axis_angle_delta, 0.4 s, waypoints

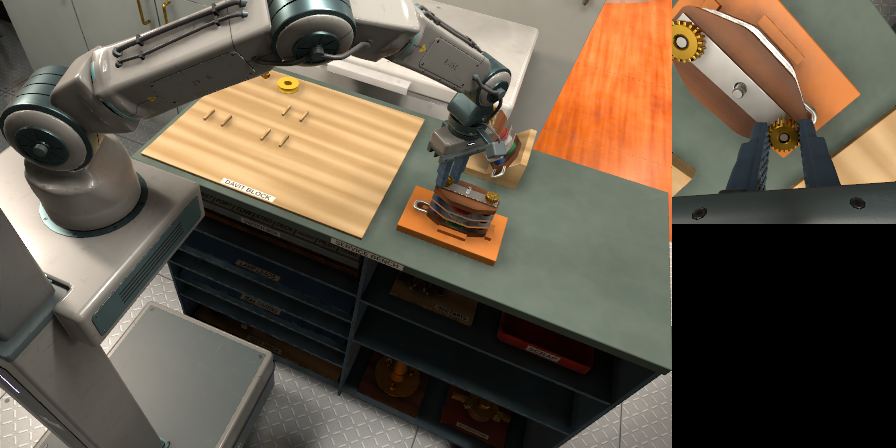R 430 -520 929, -1 0 -100, -76 65 1, 22. Base. Camera -315 -535 1585, 62 20 -76, 38 -92 7

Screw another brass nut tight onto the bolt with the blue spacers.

position: 0.0 0.0 0.1; rotation: 0.00 0.00 -1.00 21.6; gripper: 0.0
base: 0.0 0.0 0.0
